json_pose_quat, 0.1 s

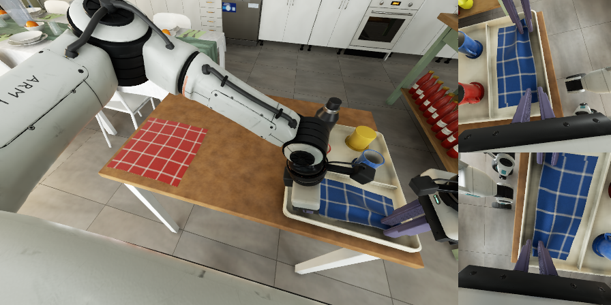R 359 -339 29, 0 0 -100, 100 -5 0, 18. L 366 -141 35, 6 -34 -94, -100 5 -9, 18. Base. Head 14 52. Camera 144 19 480, 60 15 -78, 25 -97 0
{"right": {"position": [0.359, -0.339, 0.029], "rotation": [0.001, -0.725, -0.689, 0.000], "gripper": 0.018}, "left": {"position": [0.366, -0.141, 0.035], "rotation": [0.094, 0.674, -0.718, 0.148], "gripper": 0.018}, "base": [0.000, 0.000, 0.000], "head": [0.249, 0.902]}

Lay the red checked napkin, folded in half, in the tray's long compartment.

{"right": {"position": [0.350, -0.339, 0.043]}, "left": {"position": [0.357, -0.141, 0.050], "rotation": [0.093, 0.674, -0.718, 0.148]}}
